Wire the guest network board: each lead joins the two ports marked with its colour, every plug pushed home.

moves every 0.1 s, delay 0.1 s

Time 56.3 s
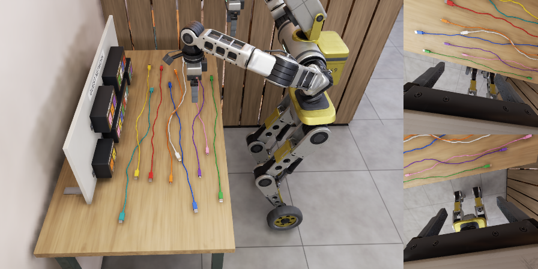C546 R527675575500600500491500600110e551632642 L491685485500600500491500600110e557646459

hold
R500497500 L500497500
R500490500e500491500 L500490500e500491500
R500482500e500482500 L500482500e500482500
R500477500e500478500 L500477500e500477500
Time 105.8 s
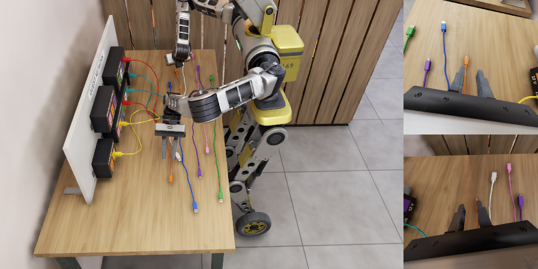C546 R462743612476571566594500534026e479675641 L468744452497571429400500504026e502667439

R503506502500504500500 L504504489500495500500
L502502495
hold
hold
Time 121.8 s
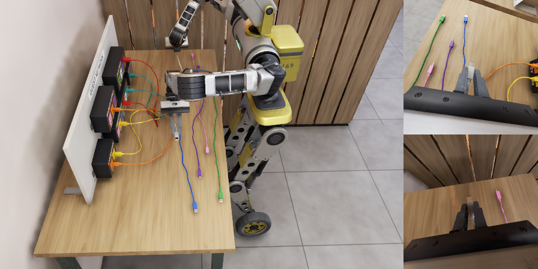C546 R459736641486571569598500520014e500671661 L473732484500571430400500499014e490658461

R476487497500487500500 L493485540500517500500e493483535
R475487496500486500500 L491486543500517500500e495481540
R475487495500486500500 L490486545500518500500e497483541
R476487494500486500500 L490487547500519500500e498489537
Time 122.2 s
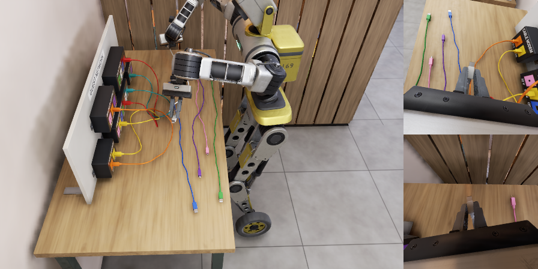C546 R448731639472571565592499539014e499668661 L469726503482571432403500526014e487650477

R476487493500485501500 L489488547500519500500
R477486492500485501500 L488488548500519500500
R479486491500485500500 L488489547500519500500
R481486489500485500500 L488491546500519500500
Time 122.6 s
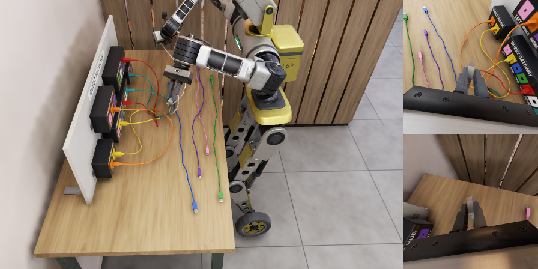C546 R439725636460570559582500557014e500666661 L464721521465571438413500549014e487648492

R482487487500485500500 L488493544501519500500
R484486486500485500500 L488495542501519500500
R487486484500485500500 L487498539500519500500
R490487483499485500500 L487501535500519501500e501506513
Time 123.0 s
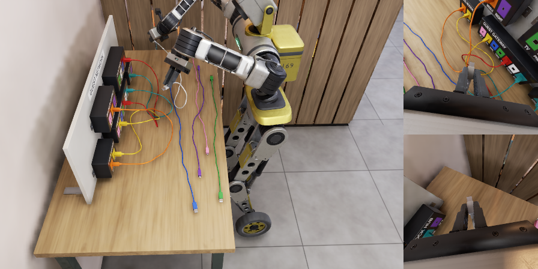C546 R432719630448570548567500574014e501665662 L459719539450571450430500572014e488648502

R492488481500485500500e503494501 L487505530501519501500e499508507
R494488480500485500500 L486509525501519500500
R497489478500485500500 L485514518500519500500
R499491478500485500500 L484519512500518500500
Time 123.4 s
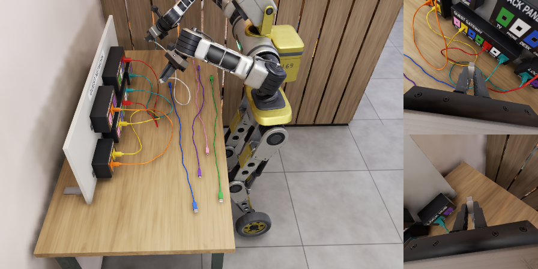C546 R430714620437570533546500589014e502663662 L451724551436570469456500590014e487651504

R502492476500485500500 L482522507500517500500
R504493476500486500500 L482525503500517500500
R506495476500486500500 L481526501501516500500e491521482
R508497475499486500500 L480527500501514500500e491525482
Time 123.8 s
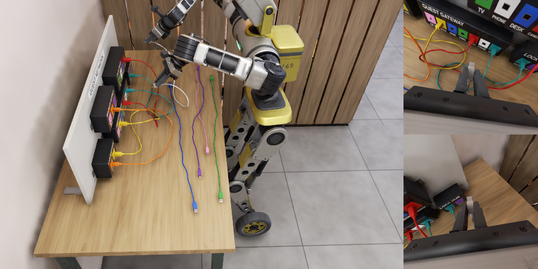C546 R432711611432570521529500596014e503662662 L444733552431571484477500597014e485657500

R509500475499487500500 L479527500500512500500e494522488
R511502476500488500500 L478525500500511500500e497515494
R512503477500488500500 L476521500500508500500e498513496
R512504479500489500500 L474516500500506500500e498514495
